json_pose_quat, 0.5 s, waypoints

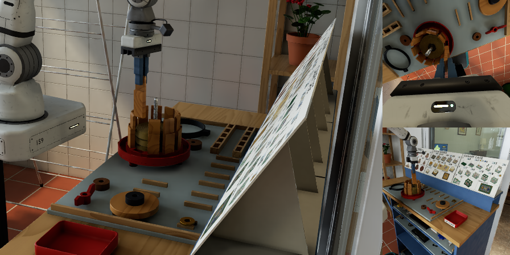R 435 62 263, 1 0 -100, -16 -99 0, 7. Base. Camera 1111 -1098 604, -39 86 -33, 90 43 6
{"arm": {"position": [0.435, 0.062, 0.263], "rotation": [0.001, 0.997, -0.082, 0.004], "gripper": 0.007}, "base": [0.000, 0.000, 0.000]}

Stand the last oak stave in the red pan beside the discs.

{"arm": {"position": [0.436, 0.063, 0.206], "rotation": [0.001, 0.997, -0.083, 0.004], "gripper": 0.000}}
